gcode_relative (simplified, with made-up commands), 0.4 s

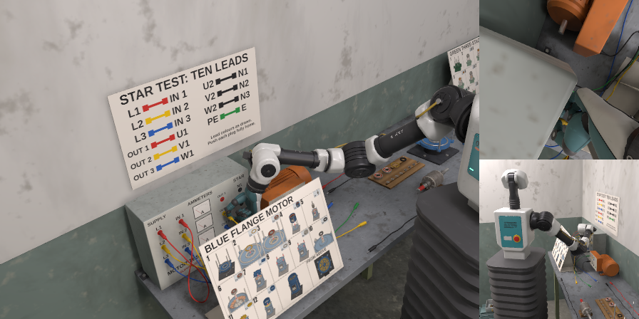R 596 -397 150, 89 5 -45, -44 -15 -89, 0, tips 18 36 107, 19 55 109, 7 45 63, -10 43 55, -22 42 50. Base. Camera 782 649 1004, -19 -83 -52, -96 28 -9

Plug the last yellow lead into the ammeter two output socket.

G91 G1 X-0.2 Y-0.1 Z0.4 A0.0 B0.0 C0.0 S0.2
M100 (thumb) 0.8 7.0 -5.5
M100 (index) 1.4 -5.5 -5.5
